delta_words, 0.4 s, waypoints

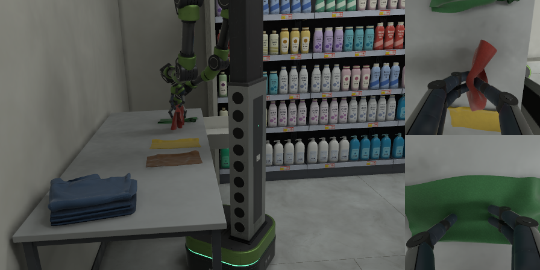R -198 629 2454, 0 100 0, 100 0 -4, 55, tips 0 -37 146, 12 35 147, -12 36 147. L -182 497 2209, -12 99 7, 99 13 -11, 0, tips 0 8 145, 12 -9 147, -12 -9 146. Base. Camera 1452, -1 30 95, 100 4 0

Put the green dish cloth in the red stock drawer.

R down 6 near 1 open 1t500500500i500501500m500500500 L right 0t500471482i500523488m500521489 B500500500
